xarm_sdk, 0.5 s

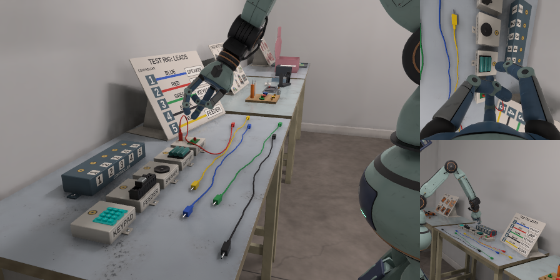R 494 -88 150, 44 38 -81, 87 -41 28, 29, tips 0 28 103, 17 9 146, -17 9 147. Base. Camera 191 722 378, 29 -90 -33, -95 -31 0
arm.set_servo_cartesian([494.3, -87.6, 150.0, 161.1, -30.7, 74.9])
arm.set_gripper_position(172)
arm.move_thumb(0.0, 28.2, 102.6)
arm.move_index(17.0, 9.4, 146.3)
arm.move_middle(-17.0, 9.4, 146.6)
base.move(0.0, 0.0, 0.0)

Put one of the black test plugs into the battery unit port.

arm.set_servo_cartesian([431.0, 19.7, 137.1, 189.4, -34.8, 43.4])
arm.set_gripper_position(170)
arm.move_thumb(0.0, 28.2, 102.0)
arm.move_index(17.4, 9.5, 146.3)
arm.move_middle(-16.8, 8.8, 146.8)
base.move(-0.2, -0.1, 0.0)
